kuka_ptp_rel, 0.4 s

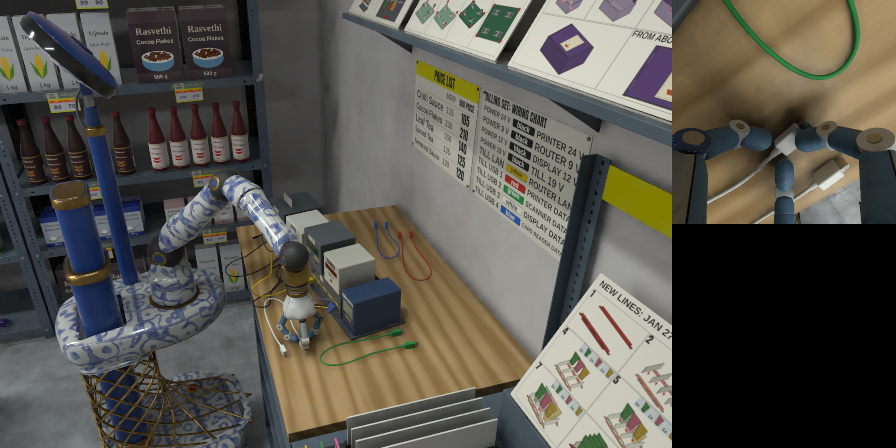R joints 34 39 -41 83 25 60 85, 319 -483 857, 0 -12 -99, -96 -29 4, 26, tips 0 -21 133, 17 10 131, -18 11 133. Torso joints 397. Base. Camera -65 -1529 1790, 37 80 -46, 90 -43 -2

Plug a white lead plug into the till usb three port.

PTP_REL {A1 -3.30, A2 -3.20, A3 -0.45, A4 6.74, A5 -3.12, A6 -9.45, A7 -5.44}
GRIP(28.9)
SET_index({index_x 1.4, index_y 1.1, index_z 0.9})
